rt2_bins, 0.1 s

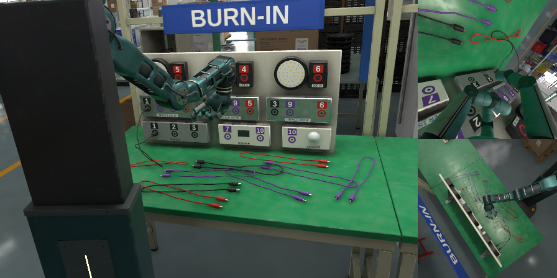R 534 -200 193, 27 65 -71, 27 65 71, 38, tips 0 30 107, 22 13 152, -22 13 152. Base. Camera -819 -360 676, 92 9 -39, 7 -100 -7

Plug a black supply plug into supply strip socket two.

0 128 128 128 128 128 128 190 128 128 128 128 128 128 128 128 128 128 128 128
